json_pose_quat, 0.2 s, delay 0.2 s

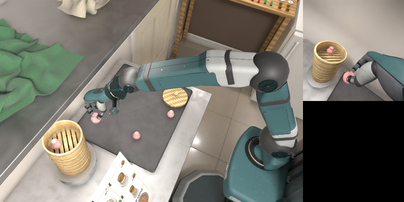R 655 227 297, 1 19 -98, 100 9 3, 3, tips 15 34 124, 16 59 126, 7 45 63. Base. Camera 300 545 1016, 24 -54 -81, -87 -49 7
{"arm": {"position": [0.655, 0.227, 0.297], "rotation": [0.060, -0.670, -0.736, -0.073], "gripper": 0.003, "thumb": [0.015, 0.034, 0.124], "index": [0.016, 0.059, 0.126], "middle": [0.007, 0.045, 0.063]}, "base": [0.000, 0.000, 0.000]}

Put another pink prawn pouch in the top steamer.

{"arm": {"position": [0.688, 0.310, 0.328], "rotation": [0.063, -0.633, -0.769, -0.071], "gripper": 0.000, "thumb": [0.016, 0.044, 0.121], "index": [0.018, 0.050, 0.123]}}
